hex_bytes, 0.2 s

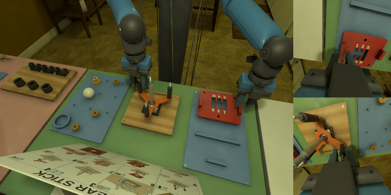R -53 457 445, 0 100 0, -96 0 29, 30. L 326 496 362, 0 100 0, -96 0 28, 26. Base. Camera 558, -4 77 63, 100 6 0

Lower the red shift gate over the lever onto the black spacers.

800800800800800800AF2800800835800800800B7E800800800
